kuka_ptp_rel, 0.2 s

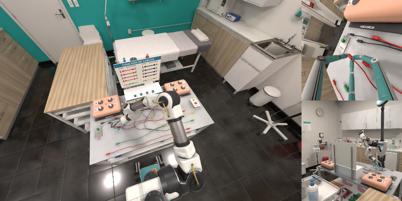R joints 129 1 -140 96 -133 -17 68, 536 222 65, 7 76 -64, -6 -64 -77, 14, tips 0 -22 199, 8 4 200, -8 5 200. Torso joints 263. Base. Camera 146 -22 974, 53 -15 -84, -27 -96 0

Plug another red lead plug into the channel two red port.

PTP_REL {A1 0.76, A2 1.66, A3 0.41, A4 1.79, A5 1.50, A6 2.43, A7 -0.25}
GRIP(0.1)
